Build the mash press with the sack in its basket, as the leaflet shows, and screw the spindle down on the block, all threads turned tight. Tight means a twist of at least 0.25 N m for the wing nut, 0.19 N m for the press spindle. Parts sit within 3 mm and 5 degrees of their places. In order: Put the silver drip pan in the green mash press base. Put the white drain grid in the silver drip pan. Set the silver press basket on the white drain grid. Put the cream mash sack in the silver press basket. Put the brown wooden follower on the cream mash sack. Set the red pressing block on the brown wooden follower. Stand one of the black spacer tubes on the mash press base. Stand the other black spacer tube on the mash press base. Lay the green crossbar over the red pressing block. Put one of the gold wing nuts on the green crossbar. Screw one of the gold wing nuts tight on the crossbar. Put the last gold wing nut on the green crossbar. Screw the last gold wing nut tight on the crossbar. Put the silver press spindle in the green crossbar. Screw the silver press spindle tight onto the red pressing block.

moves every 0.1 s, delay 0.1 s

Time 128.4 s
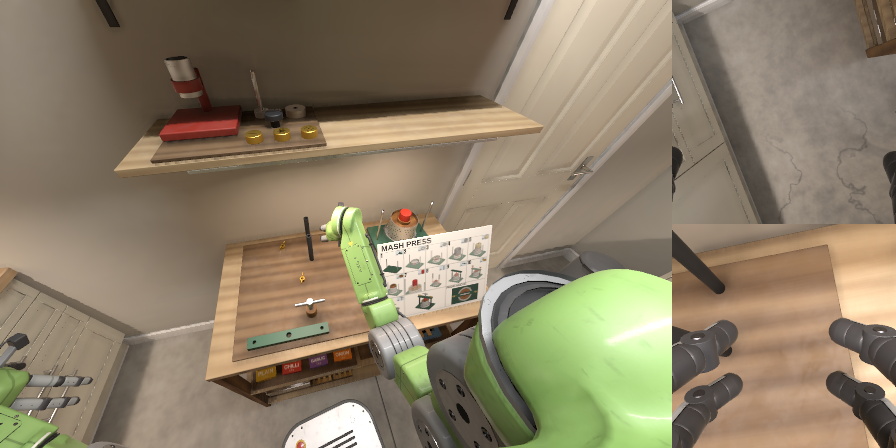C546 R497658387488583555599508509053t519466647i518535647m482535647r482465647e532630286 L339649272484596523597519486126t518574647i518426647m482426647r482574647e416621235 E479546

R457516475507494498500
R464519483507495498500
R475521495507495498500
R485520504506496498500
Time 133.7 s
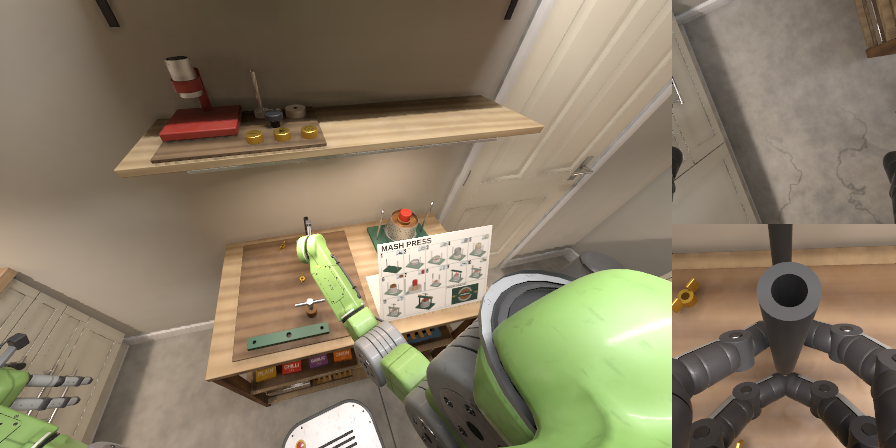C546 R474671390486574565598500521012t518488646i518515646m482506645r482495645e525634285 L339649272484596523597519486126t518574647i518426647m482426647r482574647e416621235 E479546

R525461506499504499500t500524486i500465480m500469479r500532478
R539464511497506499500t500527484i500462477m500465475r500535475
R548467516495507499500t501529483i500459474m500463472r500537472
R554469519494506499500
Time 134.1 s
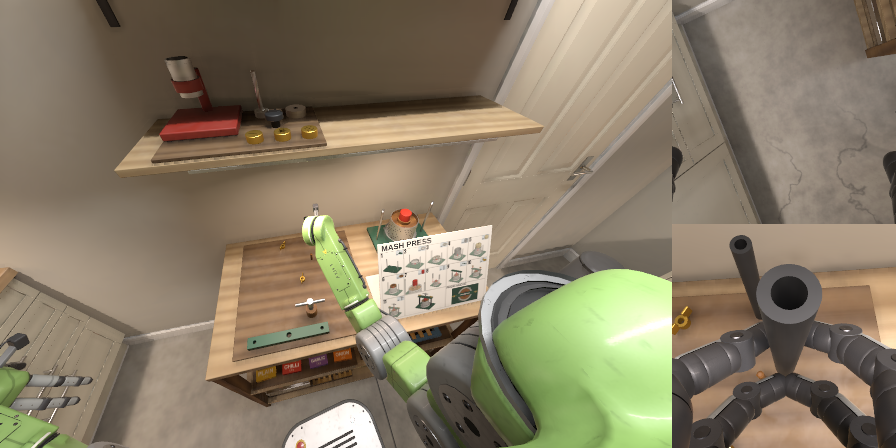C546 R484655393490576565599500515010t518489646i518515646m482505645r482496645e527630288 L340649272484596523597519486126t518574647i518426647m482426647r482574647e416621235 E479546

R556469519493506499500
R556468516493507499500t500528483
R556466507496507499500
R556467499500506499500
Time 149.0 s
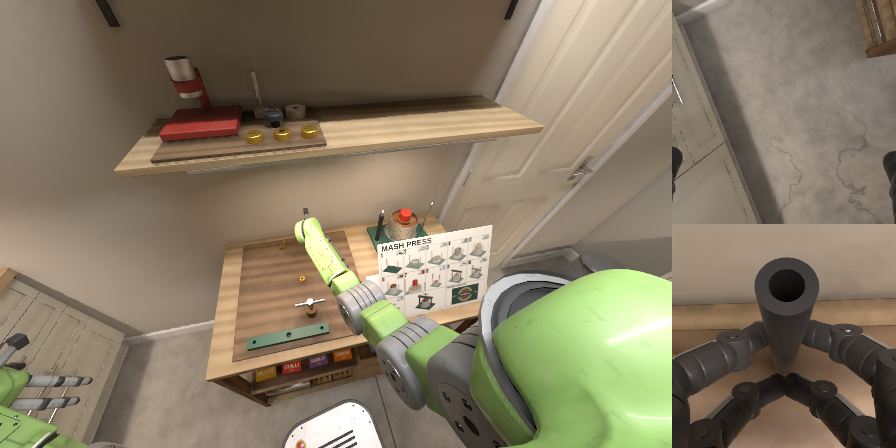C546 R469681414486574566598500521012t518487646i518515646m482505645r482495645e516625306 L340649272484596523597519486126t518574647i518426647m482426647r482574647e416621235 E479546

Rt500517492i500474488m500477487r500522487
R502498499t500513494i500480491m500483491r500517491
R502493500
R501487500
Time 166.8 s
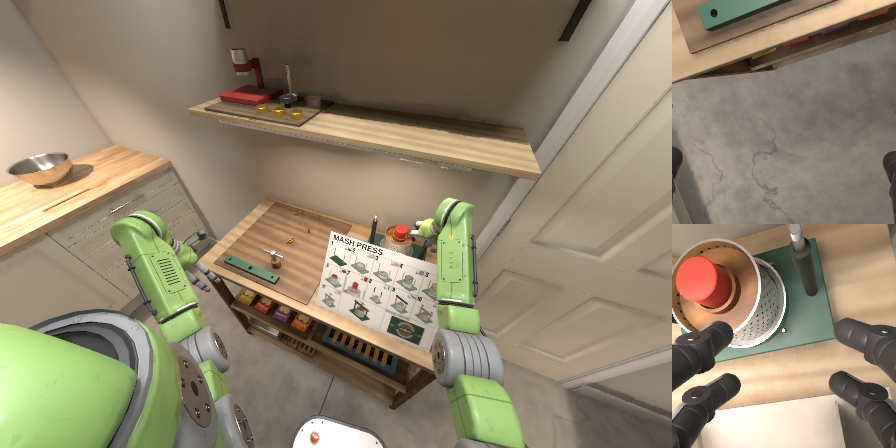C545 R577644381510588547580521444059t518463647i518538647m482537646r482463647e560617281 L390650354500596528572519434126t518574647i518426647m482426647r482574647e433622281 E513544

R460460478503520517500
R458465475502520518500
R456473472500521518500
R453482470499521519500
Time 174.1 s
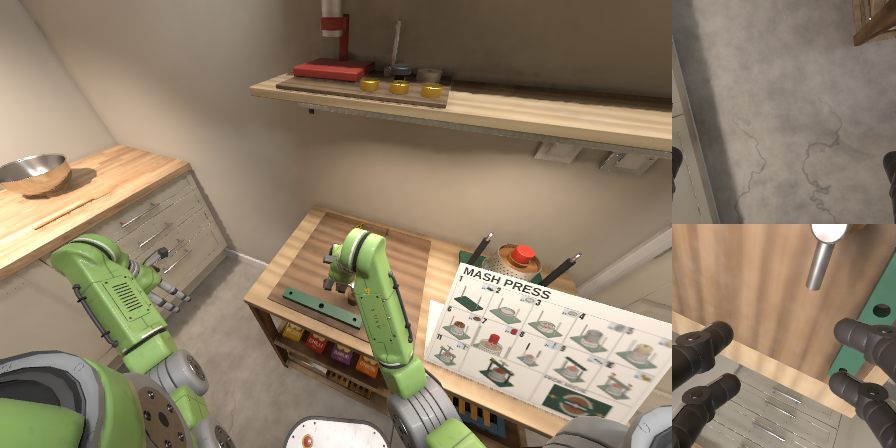C544 R492636344476587543488541410059t518463647i518537647m482537646r482463647e537630265 L367650329494596527585519450126t518574647i518426647m482426647r482574647e423622266 E501544

E389500
E413500
L501499499 E447500
hold
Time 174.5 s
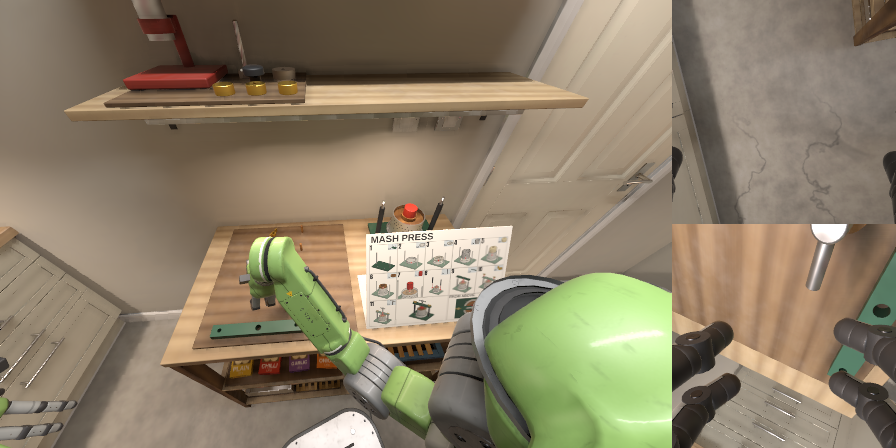C544 R444636329459587528529541414059t518463647i518537647m482537646r482463647e518630277 L337650261483596522598519492126t518574647i518426647m482426647r482574647e415622229 E475544

hold
hold
hold
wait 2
R499504495496503495500
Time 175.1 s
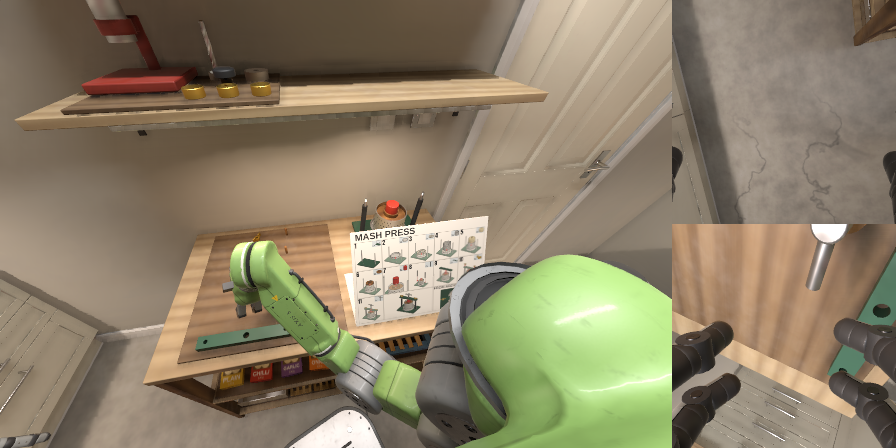C544 R438636326458587526533541415059t518463647i518537647m482537646r482463647e515630278 L336650252482596521598519498126t518574647i518426647m482426647r482574647e415622225 E472544

R497510488491507490500
R495518479487510486500
R493525473485511484500
R494529474486511484500
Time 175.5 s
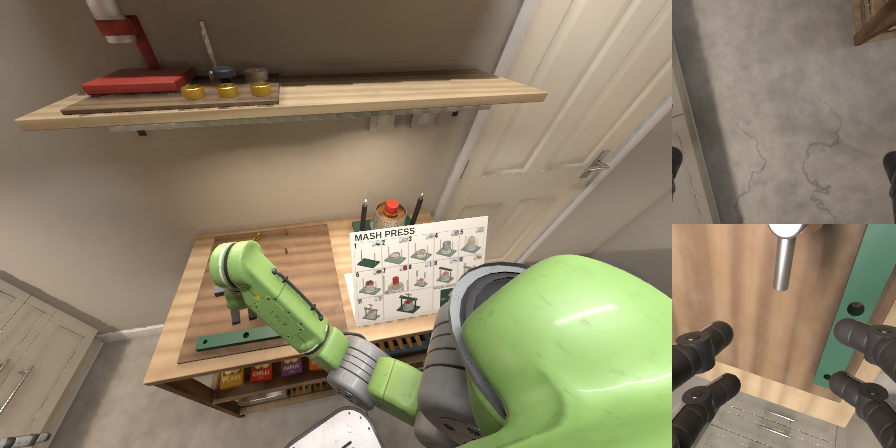C544 R437641320472594518530526408059t518463647i518537647m482537646r482463647e510626279 L335650252482596521598519498126t518574647i518426647m482426647r482574647e415622225 E472544

R496531480488510485500
R499532488491508488500
R500529494494505492500
R501517497496502496500
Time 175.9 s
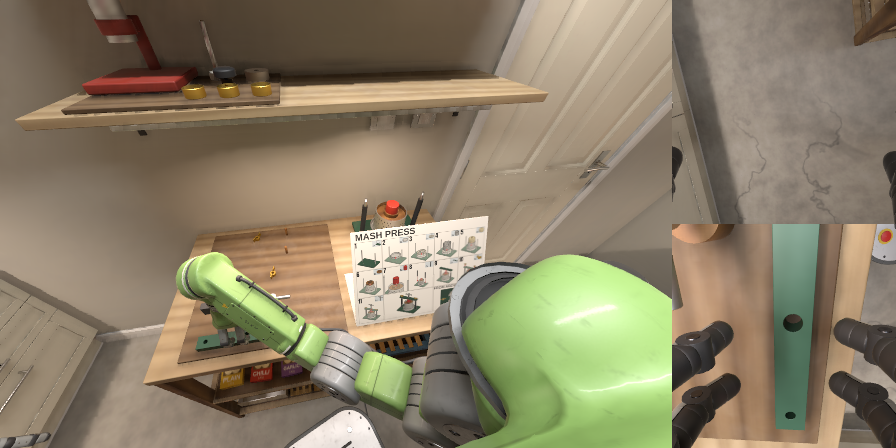C544 R436655311496600503518504402059t518463647i518537647m482537646r482463647e503621280 L336650252482596521598519498126t518574647i518426647m482426647r482574647e416622225 E472544

hold
hold
R502509500501500501500
R501518500e503510498
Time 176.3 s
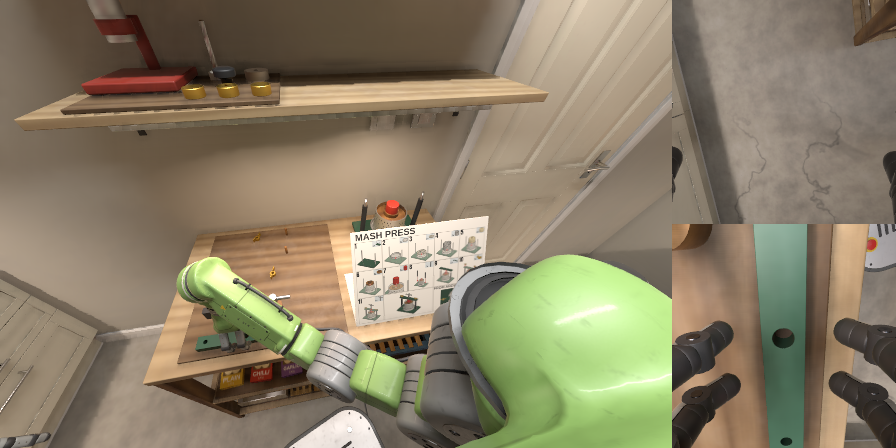C544 R436659310500600500517500401059t518463647i518537647m482537646r482463647e502622281 L336650252482596521598519498126t518574647i518426647m482426647r482574647e416622224 E472544

R501520499
R501518499
R501514500
R501509500
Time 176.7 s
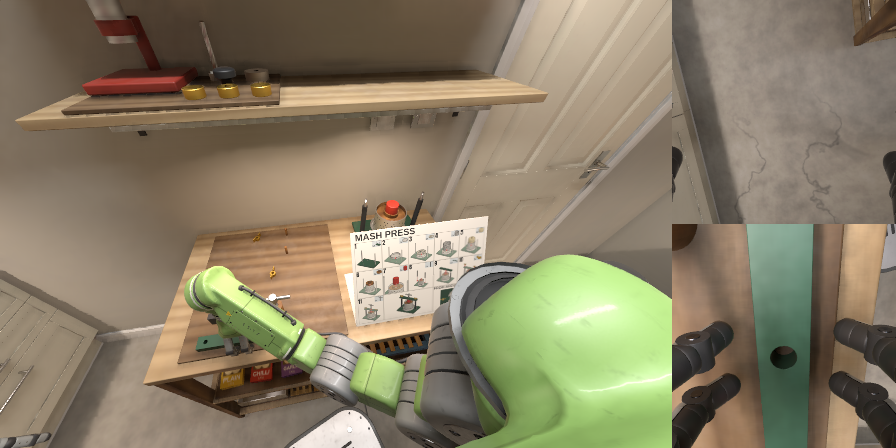C544 R436668310500600500517500401059t518463647i518537647m482537646r482463647e503627280 L336650252482596521598519498126t518574647i518426647m482426647r482574647e416623225 E472544

R501504500
hold
hold
hold
hold
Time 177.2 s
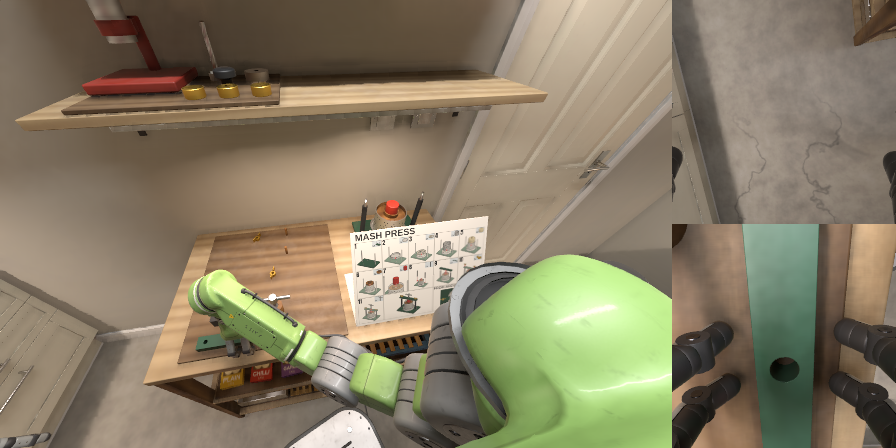C544 R435671311500600500517500401059t518463647i518537647m482537646r482463647e504629280 L336650252482596521598519498126t518574647i518426647m482426647r482574647e416623225 E472544

hold
hold
R501500500
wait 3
Rt500506500i500494500m500495500r500506500
R501499499t500511500i500489500m500489500r500511500
Rt500512500i500488500m500488500r500512500
Rt500512500i500488500m500488500r500512500
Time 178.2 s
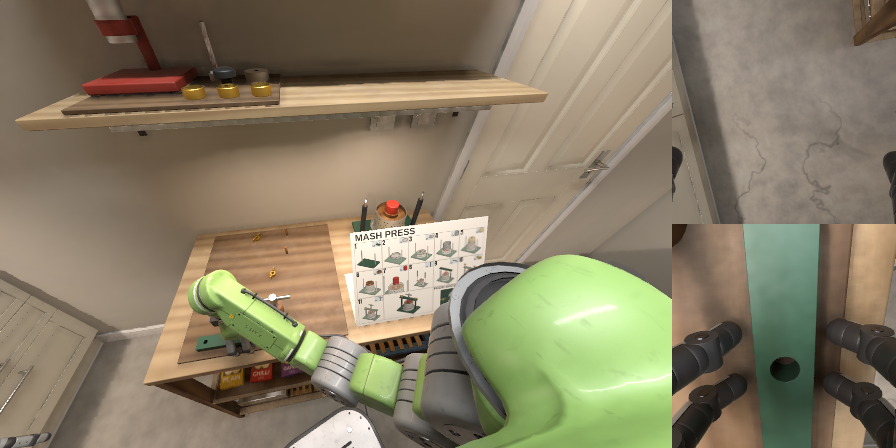C544 R435671311500600500517500401045t518470647i518531647m482531647r482470647e504629280 L336650252482596521598519498126t518574647i518426647m482426647r482574647e416623225 E472544

Rt500504499i500495499m500495499r500505499
Rt500514495i500481493m500481494r500519493
Rt500524489i500466484m500467484r500533484
Rt500531485i500458477m500458477r500542477
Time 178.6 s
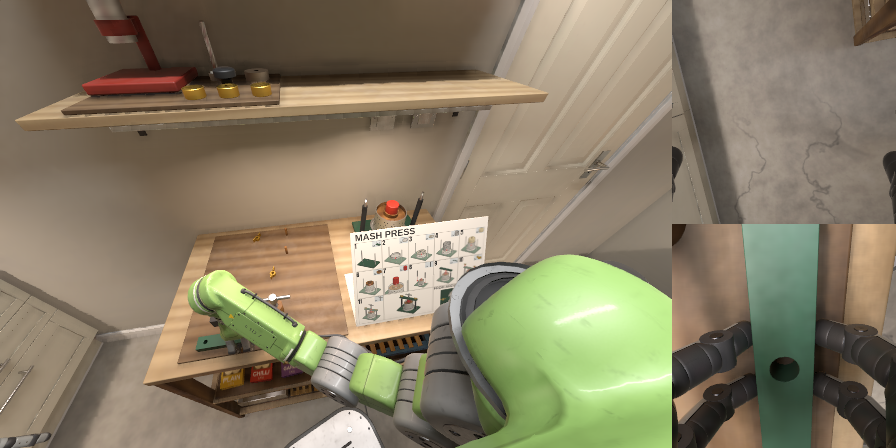C544 R435671311500600500517500401029t518478646i518523646m482523646r482478646e504629280 L336650252482596521598519498126t518574647i518426647m482426647r482574647e416623225 E472544

hold
Rr500540478
R501492500
R501481500t500529486
R500465501
R500451503501500501500
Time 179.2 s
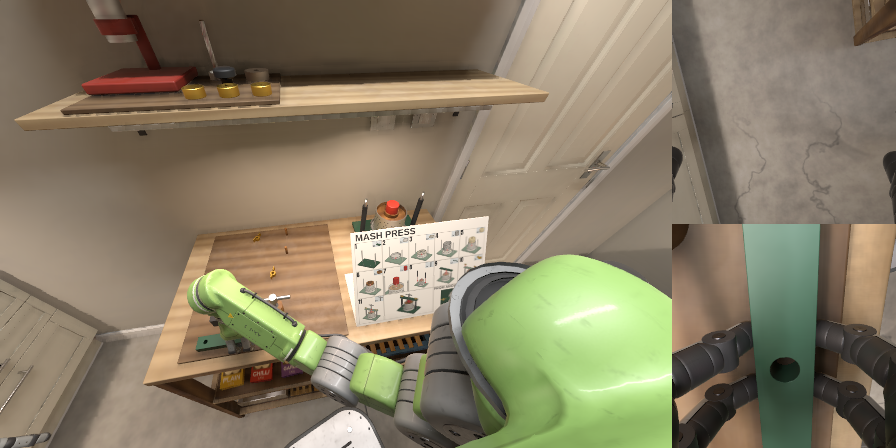C544 R436669310500600500517500401027t518479646i518522646m482522645r482479645e504627280 L336650251482596521598519498126t518574647i518426647m482426647r482574647e416622224 E472544

R500440510
R500437521502500500500
R503444533
R508457543502500500500
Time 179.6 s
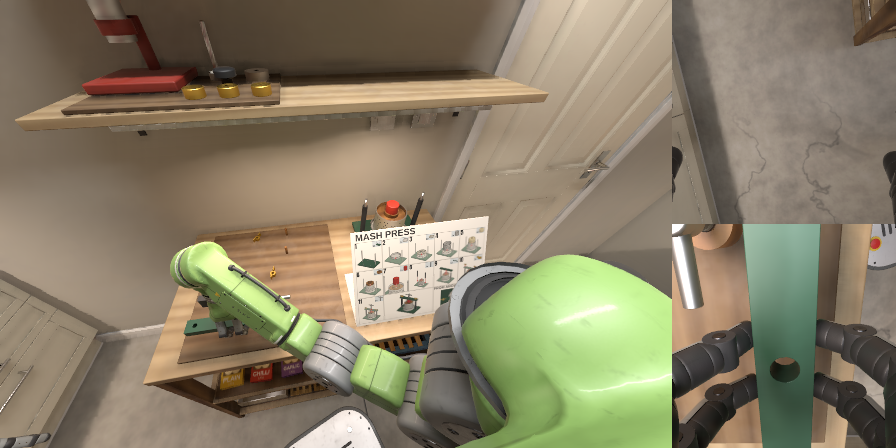C544 R435647315500600502517502401027t519479646i518522646m482522645r482479645e500613283 L336650251482596521598519498126t518574647i518426647m482426647r482574647e416623224 E472544

R516470550501500501500
R526482553
R536492550500500501500
R545498545500499501500
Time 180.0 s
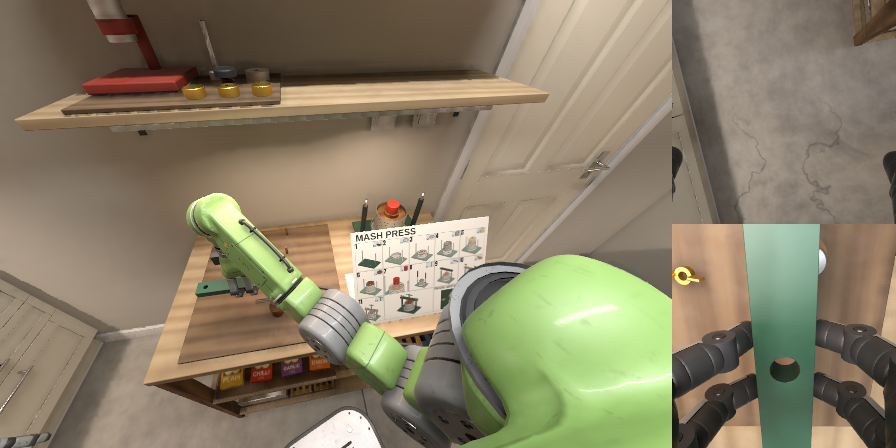C545 R442635336500600502517502401027t519479646i518522646m482522645r482479645e500601292 L336650251482596521598519498126t518574647i518426647m482426647r482574647e416623224 E472544

R551502538499499502500
R555503533498500502500
R557503530
R558502528498500500500
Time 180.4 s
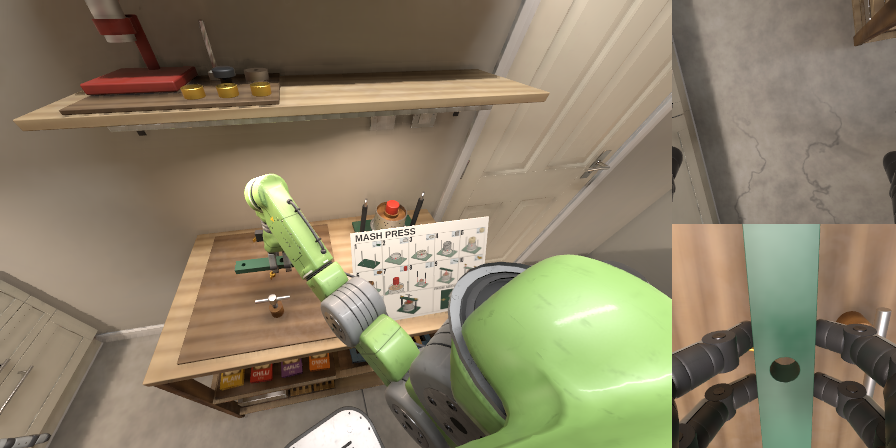C545 R462638354497600500518500402027t519479646i518522646m482522645r482479645e510603298 L336650251482596521598519498126t518574647i518426647m482426647r482574647e416622224 E472544

R558501526498500500500
R559499526498500501500
R559496526
R559491526499500500500
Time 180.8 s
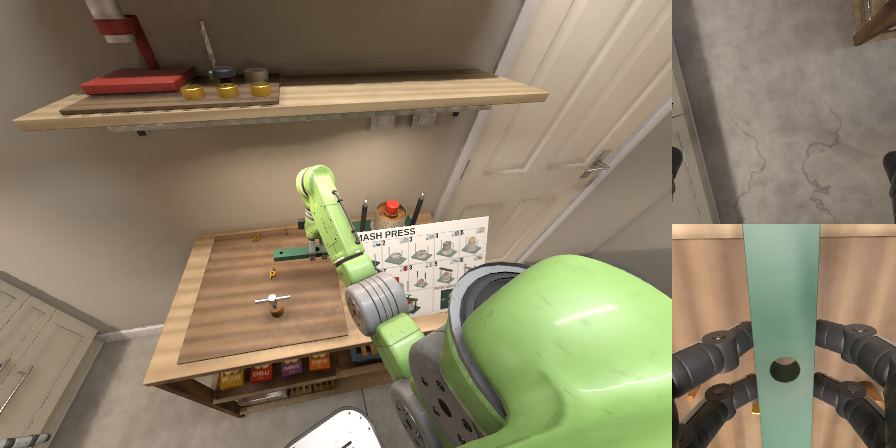C545 R488640367495600496518497402027t519479646i518522646m482522645r482479645e521602302 L336650251482596521598519498126t518574647i518426647m482426647r482574647e416622224 E472544

R558487526
R556482527
R554478529e518473523 Le499501501
R552474530501500499500
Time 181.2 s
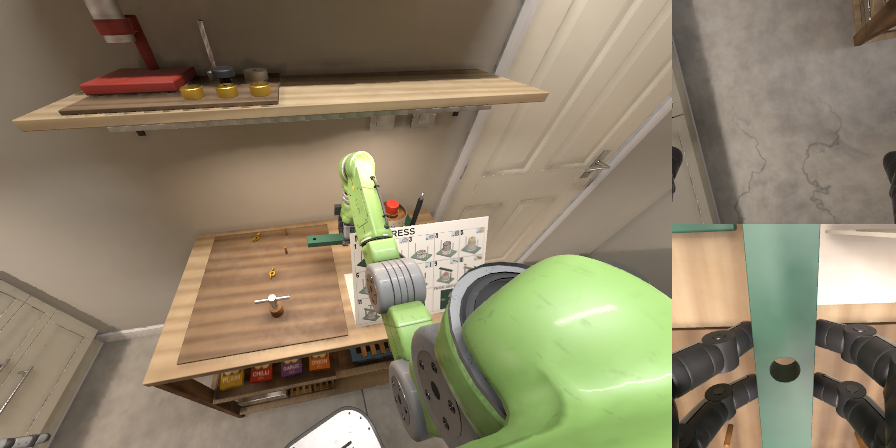C545 R513637379495600494518495402027t519479646i518522646m482522645r482479645e530596309 L335650251482596521598519498126t518574647i518426647m482426647r482574647e415623224 E472544

R549470530
R548468531502500498500
R545467533503499498500e517479532
R541468533504499498500
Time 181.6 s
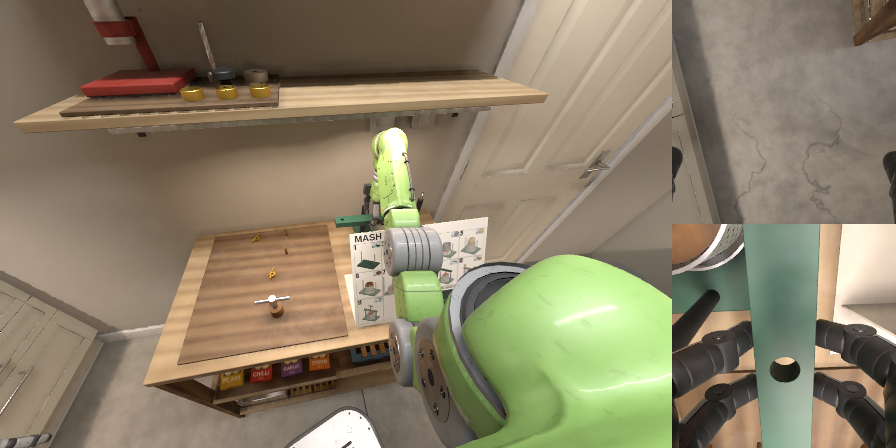C545 R535627393496600495518496402027t519479646i518522646m482522645r482479645e538584321 L335651251482596521598519498126t518574647i518426647m482426647r482574647e415623223 E472544

R533473531504500498500
R524481527504500498500
R513490518503500498500
R504493507
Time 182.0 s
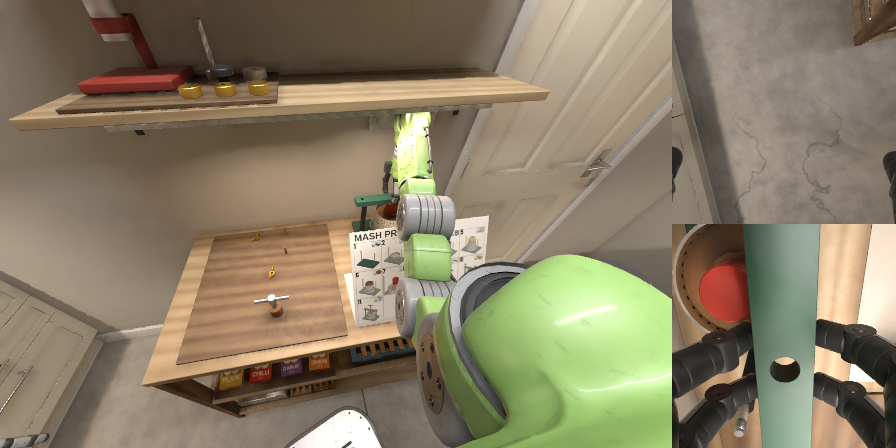C545 R550618407498600498519498402027t519479646i518522646m482522645r482479645e544575334 L335649251481596520598519498126t518574647i518426647m482426647r482574647e415623223 E472544

hold
hold
hold
R499495497501500500500
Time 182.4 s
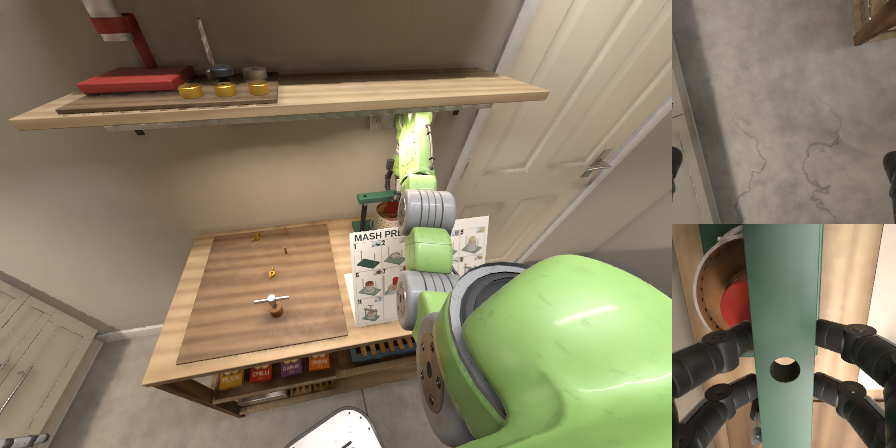C545 R552617410499600499519500402027t519479646i518522646m482522645r482479645e545575335 L335649251481596520598519498126t518574647i518426647m482426647r482574647e415623223 E472544

R499495499
R502495507
R504495514501500499500
R504495515
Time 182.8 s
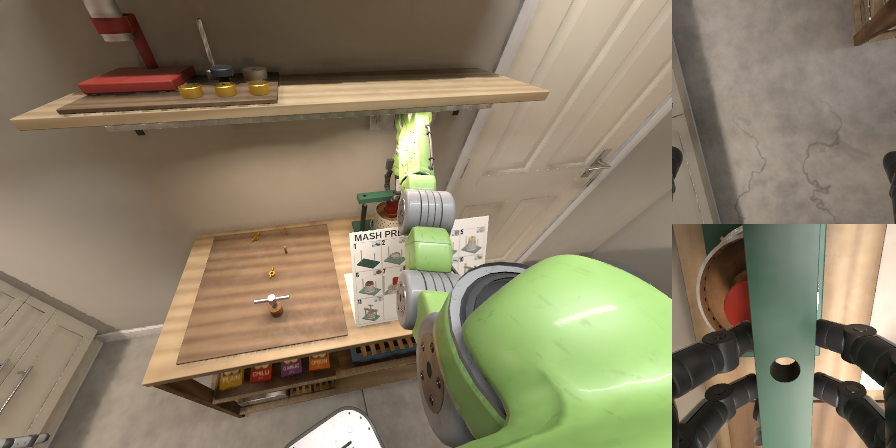C545 R552617412499600500519500402027t519479646i518522646m482522645r482479645e545575337 L335649251481596520598519498126t518574647i518426647m482426647r482574647e415623223 E472544

R503495511
R502496505
R501497500
R499497498
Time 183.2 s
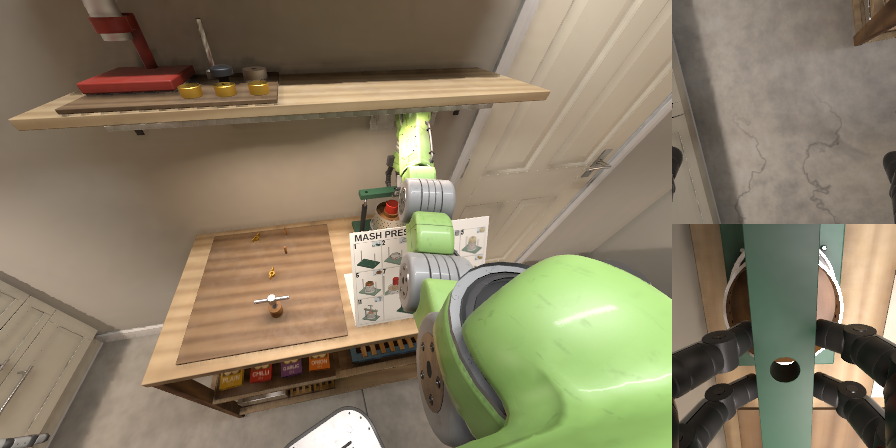C545 R554618417500600500519500402027t519479646i518522646m482522645r482479645e546572341 L335649251481596520598519498126t518574647i518426647m482426647r482574647e415623223 E472544

R499496497
R499495497501500500500
hold
hold
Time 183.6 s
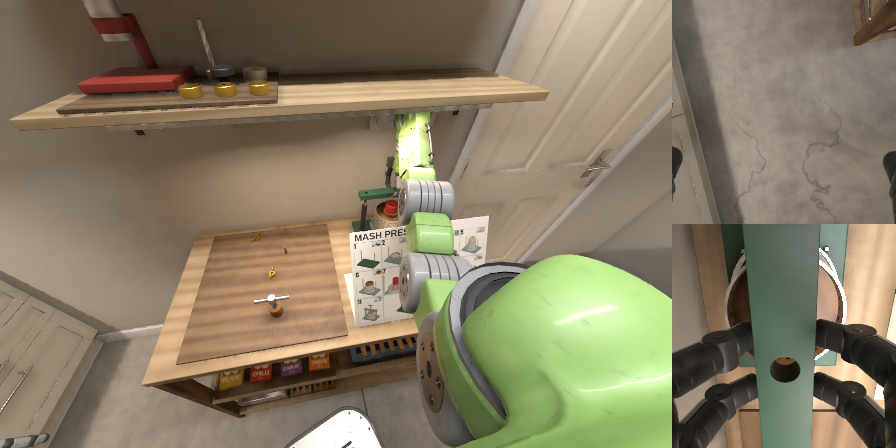C545 R554619418500600501519501402027t519479646i518522646m482522645r482479645e546573342 L335649251481596520598519498126t518574647i518426647m482426647r482574647e415623223 E472544

hold
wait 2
R498493495
R497493494
hold
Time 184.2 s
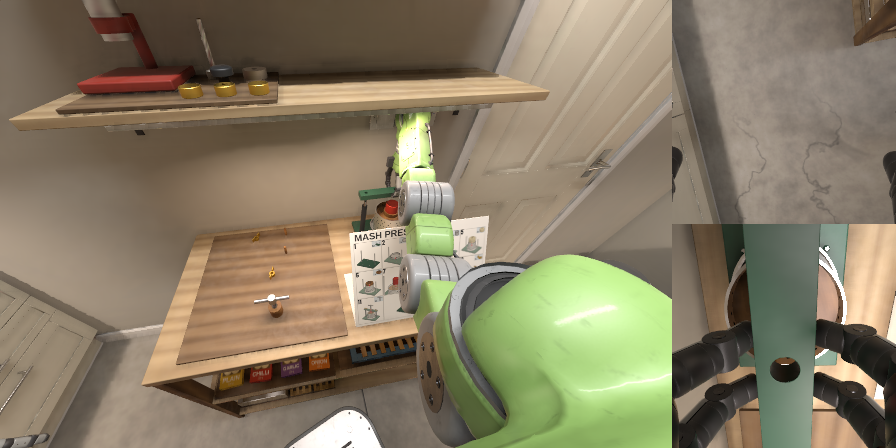C545 R553619417500600501519501402027t519479646i518522646m482522645r482479645e546574341 L335649251481596520598519498126t518574647i518426647m482426647r482574647e415623223 E472544

hold
hold
R500494498
R501495498499500500500
R501496497
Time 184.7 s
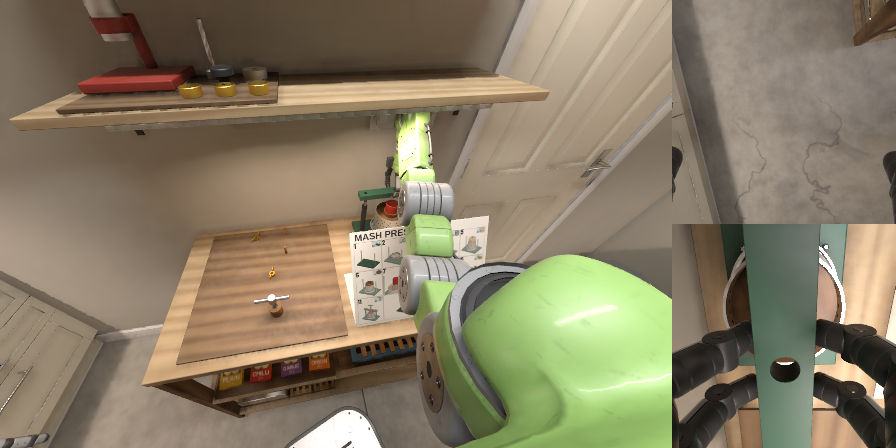C545 R553619417500600501519501402027t519479646i518522646m482522645r482479645e546574341 L335649251481596520598519498126t518574647i518426647m482426647r482574647e415623223 E472544

R500497497
R499498497
R499500497
R499501497
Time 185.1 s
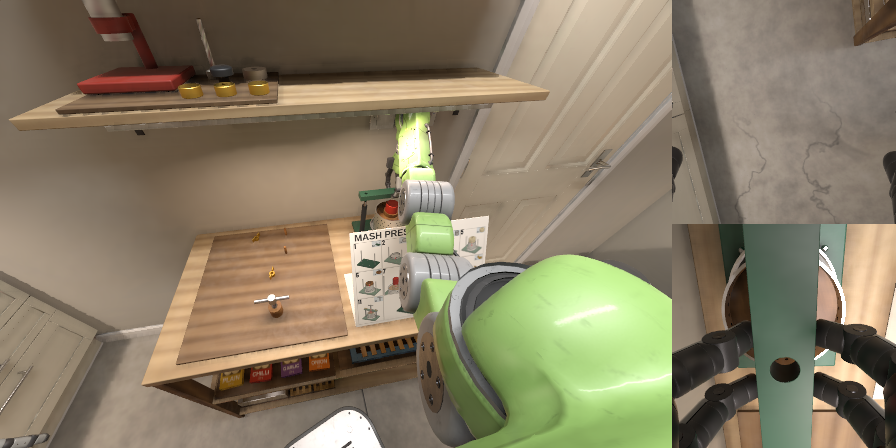C545 R554620417500600500519500402027t519479646i518522646m482522645r482479645e546574342 L335649251481596520598519498126t518574647i518426647m482426647r482574647e415623223 E472544

R499501497
R499501497
R499500497
R499497497
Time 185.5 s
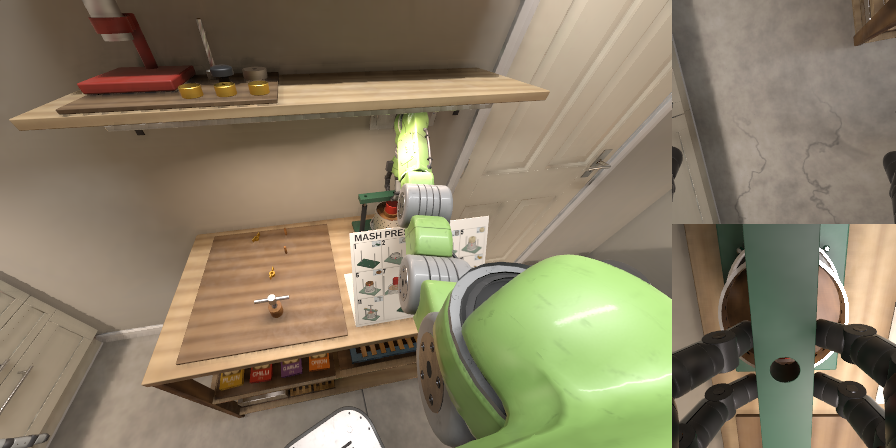C545 R554623417500600500519500402027t519479646i518522646m482522645r482479645e546576341 L335649251481596520598519498126t518574647i518426647m482426647r482574647e415623223 E472544

hold
hold
R499499496
R499504496
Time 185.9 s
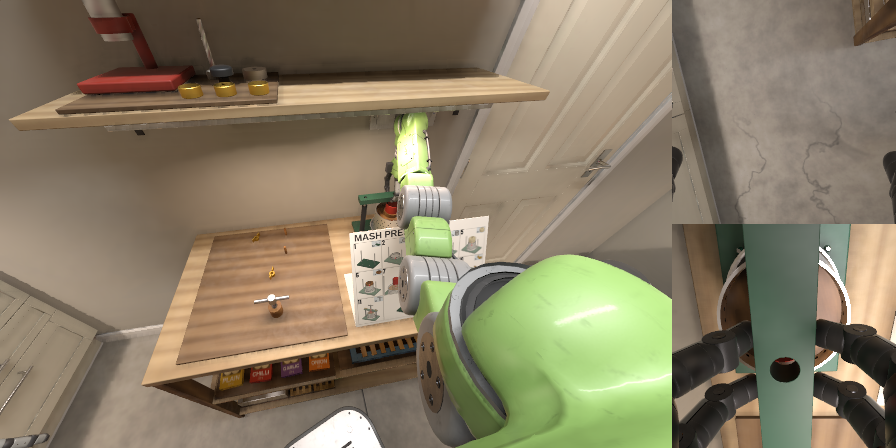C545 R553624417500600500519500402027t519479646i518522646m482522645r482479645e546577341 L335649251481596520598519498126t518574647i518426647m482426647r482574647e415623223 E472544

R499505497
R499502498
R499498497
hold
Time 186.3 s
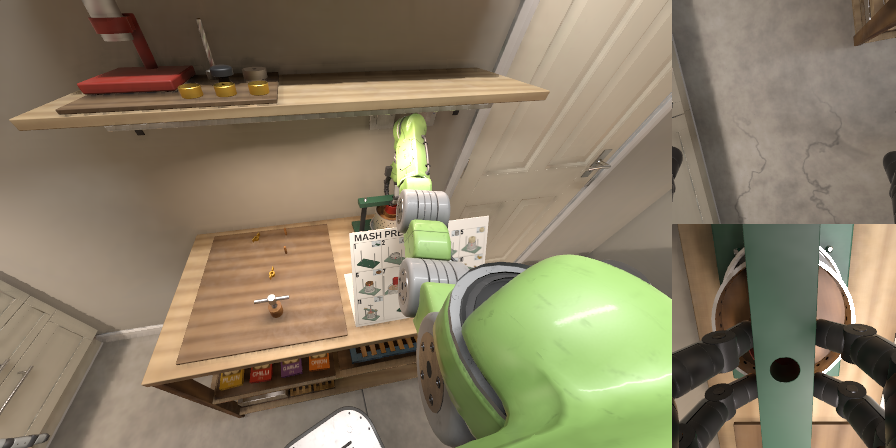C545 R553628417500600500519500402027t519479646i518522646m482522645r482479645e546579341 L335649251481596520598519498126t518574647i518426647m482426647r482574647e415623223 E472544

hold
hold
R499498497t500522491i500468486m500468485r500531486
Rt500508498i500488497m500488497r500511497
Rt500499500i500501500m500500501r500499500
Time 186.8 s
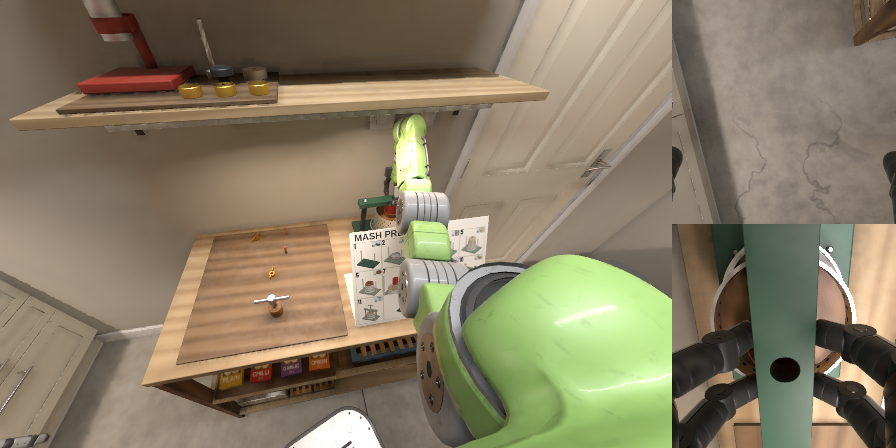C545 R554628417500600500519500402027t519479646i518522646m482522645r482479645e546580341 L335649251481596520598519498126t518574647i518426647m482426647r482574647e415623223 E472544

Rt500499500i500501500m500501500r500499500
Rt500499499i500501499m500501499r500499499
Rt500499499i500502499m500502499r500499499
Rt500495500i500505500m500505500r500495500
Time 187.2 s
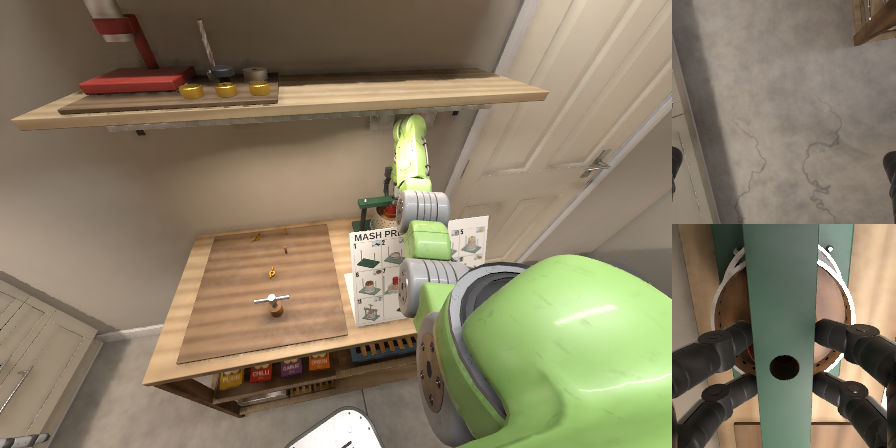C545 R553628418500600500519500402032t519476646i518525646m482524646r482476646e546580342 L335649251481596521598519498126t518574647i518426647m482426647r482574647e415623224 E472544

R500499498t500493501i500506501m500506501r500493501
hold
hold
R501498498r500499500
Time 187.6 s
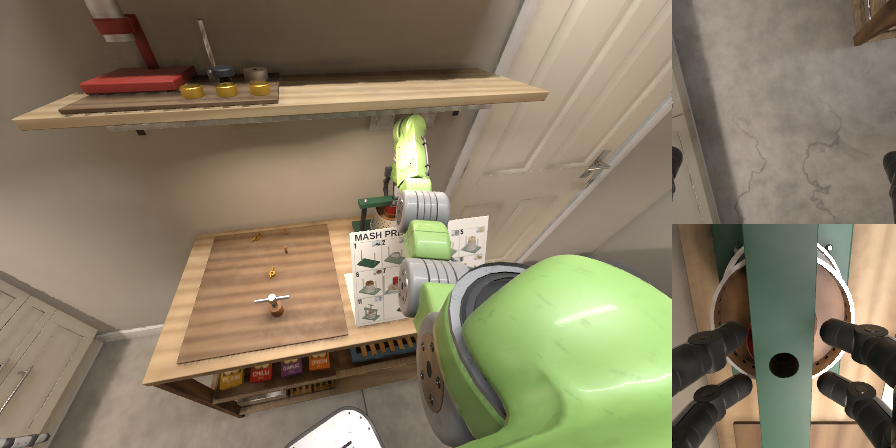C545 R553628418500600500519500402044t519470646i518530646m482530647r482470646e546580342 L335650251482596521598519498126t518574647i518426647m482426647r482574647e415623224 E472544

R500489498
R500480498501500500500
R499478498503499500500
R497481496505497501500
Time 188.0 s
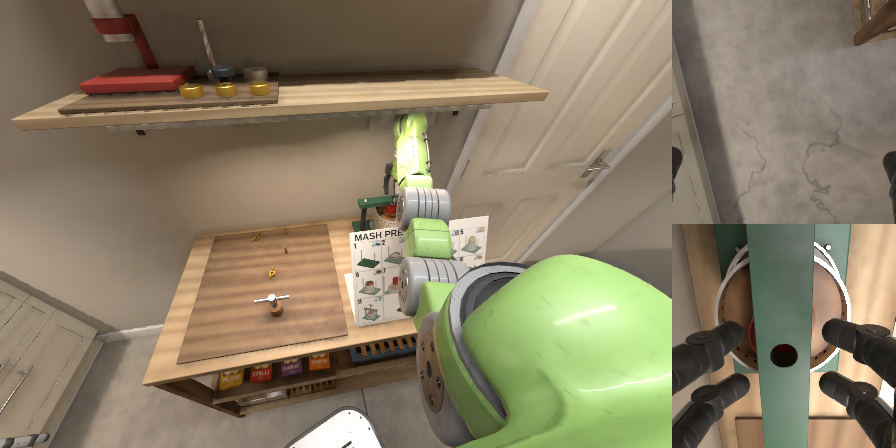C545 R553624418500600501519501402046t519469647i518531647m482530647r482469647e546577342 L335649251482596521598519498126t518574647i518426647m482426647r482574647e415623224 E472544

R489485491510493503500
R478489485514490504500
R465495479517488503500
R456499474518487503500
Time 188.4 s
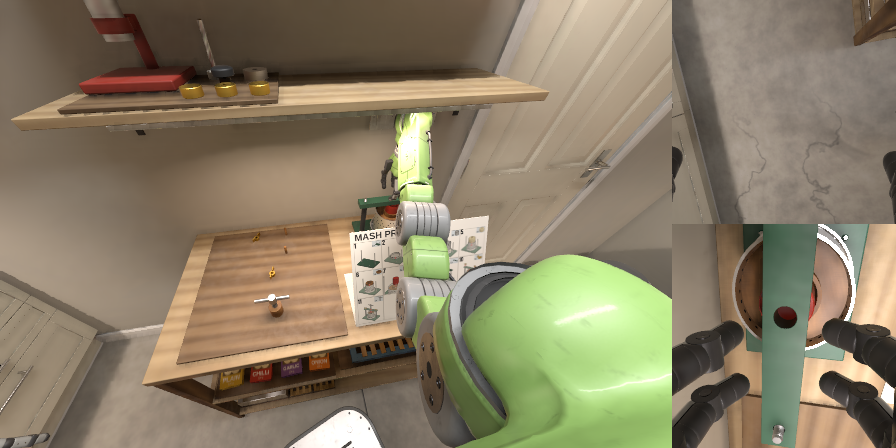C545 R548617415496599515528516405046t519469647i518531647m482530647r482469646e544585334 L335649251481596520598519498126t518574647i518426647m482426647r482574647e415623224 E472544

R450503470516487502500
R446507469515487501500
R445510471514487500500
R446511471512487499500
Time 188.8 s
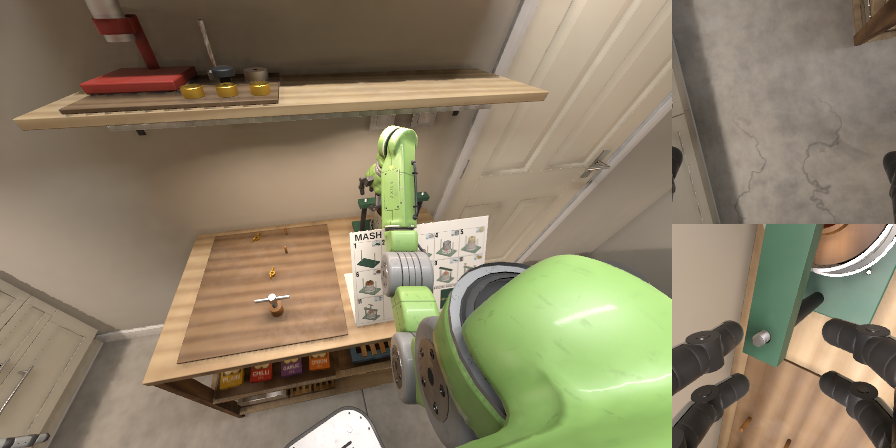C544 R527618404488591539544540420046t519469647i518531647m482530647r482469646e537606317 L335650251482596521598519498126t518574647i518426647m482426647r482574647e415623224 E472544

R446511472510486498500
R445511472508485496500
R446512473504483494500
R446513475500481492500
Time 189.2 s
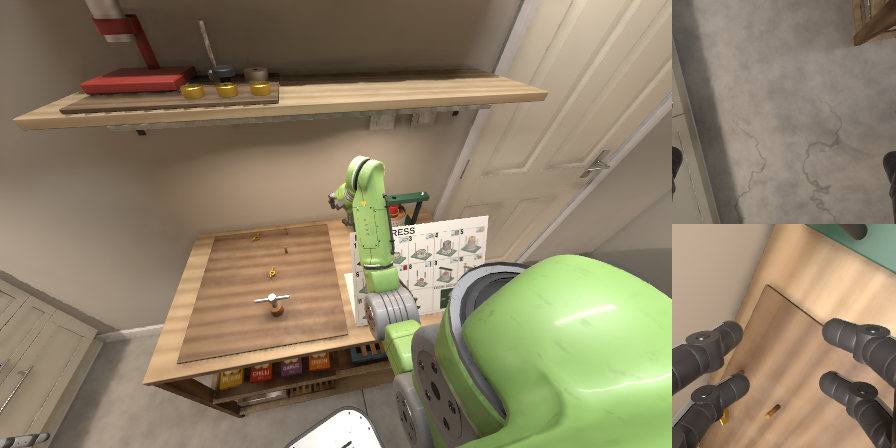C544 R502622392482584551561550439046t519469647i518531647m482530647r482469646e528618302 L335650251482596521598519498126t518574647i518426647m482426647r482574647e415623224 E472544

R446515476496480490500
R447518477492481489500
R448521477490482490500
R449523477489483490500
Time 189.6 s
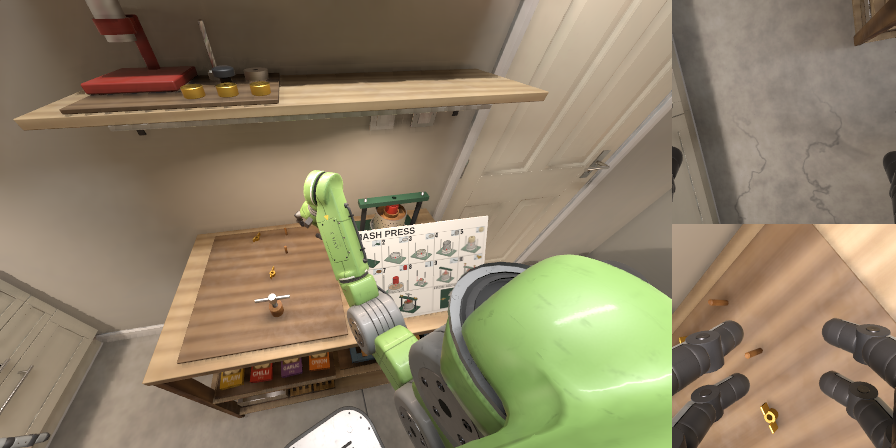C544 R478630381482589541583536458046t519469647i518531647m482530647r482469646e519617299 L335650252482596521598519498126t518574647i518426647m482426647r482574647e415623225 E472544

R451525477489484490500
R452527478488485491500
R456530480487485491500
R461533482487485492500
